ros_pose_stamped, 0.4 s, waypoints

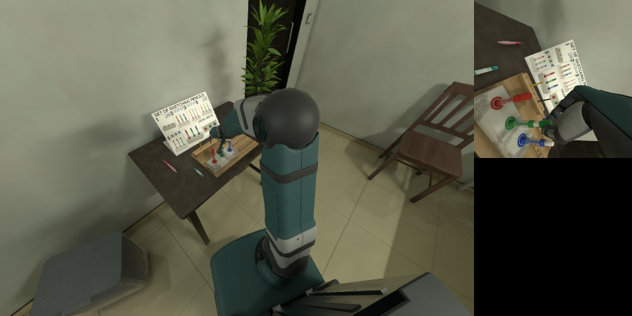R 613 25 172, 27 -34 -90, 85 52 6, 2, tips 16 35 124, 17 57 126, 7 45 63. Base. Camera 14 148 728, 62 -21 -75, -32 -95 0
pose: {position: {x: 0.6129, y: 0.0250, z: 0.1720}, orientation: {x: 0.484, y: 0.847, z: -0.082, w: 0.205}}
gripper: {position: 0.0016}
thumb: {thumb_x: 0.0155, thumb_y: 0.0348, thumb_z: 0.1244}
index: {index_x: 0.0165, index_y: 0.0575, index_z: 0.1258}
middle: {middle_x: 0.0066, middle_y: 0.0453, middle_z: 0.0627}
base: {forward: 0.0000, left: 0.0000, turn_left: 0.000}

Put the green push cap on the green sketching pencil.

pose: {position: {x: 0.6117, y: 0.0303, z: 0.1675}, orientation: {x: 0.480, y: 0.849, z: -0.081, w: 0.206}}
gripper: {position: 0.0000}
thumb: {thumb_x: 0.0171, thumb_y: 0.0455, thumb_z: 0.1213}
index: {index_x: 0.0179, index_y: 0.0471, index_z: 0.1224}
middle: {middle_x: 0.0066, middle_y: 0.0453, middle_z: 0.0625}
